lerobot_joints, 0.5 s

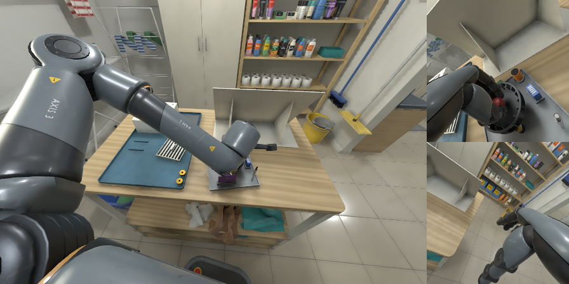R joints 7 81 52 103 -94 112 -172, 380 -419 371, 1 0 -100, 100 0 1, 96, tips 17 -13 122, 29 106 123, 6 107 125, -18 107 121. L joints 104 53 -105 133 58 -80 127, 485 34 83, 0 0 -100, -95 -32 0, 15, tips 18 -31 123, 25 -61 123, 6 -64 123, -13 -41 59. Torso joints 594. Base. Head 15 45. Camera 129 20 511, 68 18 -71, 25 -97 0
{"right_j1.pos": 6.8, "right_j2.pos": 80.9, "right_j3.pos": 51.7, "right_j4.pos": 103.4, "right_j5.pos": -94.2, "right_j6.pos": 111.6, "right_j7.pos": -172.2, "right_grip.pos": 100, "right_thumb_x.pos": 16.9, "right_thumb_y.pos": -12.7, "right_thumb_z.pos": 121.9, "right_index_x.pos": 29.1, "right_index_y.pos": 106.0, "right_index_z.pos": 123.5, "right_middle_x.pos": 5.6, "right_middle_y.pos": 107.0, "right_middle_z.pos": 124.6, "right_ring_x.pos": -18.0, "right_ring_y.pos": 106.8, "right_ring_z.pos": 121.1, "left_j1.pos": 104.5, "left_j2.pos": 52.8, "left_j3.pos": -105.4, "left_j4.pos": 133.4, "left_j5.pos": 58.3, "left_j6.pos": -79.6, "left_j7.pos": 127.4, "left_grip.pos": 16, "left_thumb_x.pos": 18.4, "left_thumb_y.pos": -31.4, "left_thumb_z.pos": 122.7, "left_index_x.pos": 24.8, "left_index_y.pos": -61.4, "left_index_z.pos": 123.4, "left_middle_x.pos": 5.6, "left_middle_y.pos": -64.2, "left_middle_z.pos": 123.4, "left_ring_x.pos": -13.3, "left_ring_y.pos": -40.6, "left_ring_z.pos": 59.2, "t1.pos": 594.3, "forward.pos": 0.0, "left.pos": 0.0, "turn_left.pos": 0.0, "pan.pos": 14.6, "tilt.pos": 45.2}

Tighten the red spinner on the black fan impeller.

{"right_j1.pos": 6.8, "right_j2.pos": 81.0, "right_j3.pos": 51.6, "right_j4.pos": 103.3, "right_j5.pos": -94.2, "right_j6.pos": 111.5, "right_j7.pos": -172.3, "right_grip.pos": 100, "right_thumb_x.pos": 16.8, "right_thumb_y.pos": -12.7, "right_thumb_z.pos": 121.9, "right_index_x.pos": 29.1, "right_index_y.pos": 105.9, "right_index_z.pos": 123.5, "right_middle_x.pos": 5.6, "right_middle_y.pos": 107.0, "right_middle_z.pos": 124.6, "right_ring_x.pos": -18.0, "right_ring_y.pos": 106.8, "right_ring_z.pos": 121.1, "left_j1.pos": 103.9, "left_j2.pos": 60.6, "left_j3.pos": -109.2, "left_j4.pos": 136.5, "left_j5.pos": 47.6, "left_j6.pos": -64.9, "left_j7.pos": 109.1, "left_grip.pos": 0, "left_thumb_x.pos": 16.6, "left_thumb_y.pos": -48.1, "left_thumb_z.pos": 117.4, "left_index_x.pos": 24.9, "left_index_y.pos": -55.8, "left_index_z.pos": 121.7, "left_middle_x.pos": 5.6, "left_middle_y.pos": -55.9, "left_middle_z.pos": 120.5, "left_ring_x.pos": -13.4, "left_ring_y.pos": -42.7, "left_ring_z.pos": 56.5, "t1.pos": 594.2, "forward.pos": 0.0, "left.pos": -0.1, "turn_left.pos": 0.0, "pan.pos": 14.6, "tilt.pos": 45.2}
